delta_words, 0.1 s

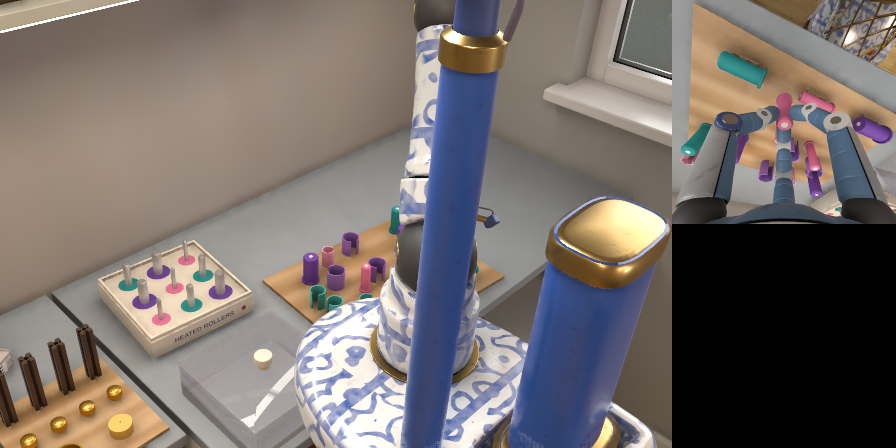R 222 883 1181, 0 100 0, -81 0 -59, 13, tips 0 -14 145, 13 7 146, -12 7 146. Base. Camera 1750, 1 56 83, 100 -2 0

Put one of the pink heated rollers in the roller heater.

R left 31 up 31 near 3 tipaway 0 close 13t500512493i482490489m517490489 B500500500
